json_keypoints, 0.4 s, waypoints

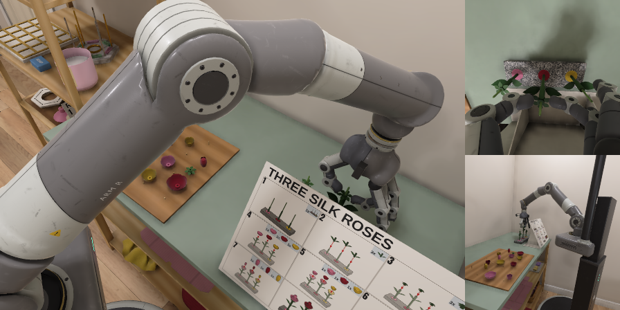R 703 -1 158, -9 1 -100, 41 -91 -5, 25, tips 0 -27 157, 30 102 173, 0 21 160, -30 102 173. Camera 268 -271 764, 31 60 -74, 91 -42 3
{"arm": {"points": [713.8, -2.5, 277.8, 694.1, 19.8, 159.4, 712.7, -21.2, 157.2], "thumb": [0.0, -27.0, 157.5], "index": [30.3, 101.5, 172.6], "middle": [0.0, 21.4, 159.5], "ring": [-30.3, 101.7, 172.6]}}

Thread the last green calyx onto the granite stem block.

{"arm": {"points": [713.9, -1.7, 316.7, 691.2, 27.2, 198.6, 715.9, -27.3, 195.7], "thumb": [0.0, -33.3, 157.5], "index": [30.3, 117.6, 162.3], "middle": [0.0, 29.9, 159.4], "ring": [-30.3, 118.6, 162.2]}}
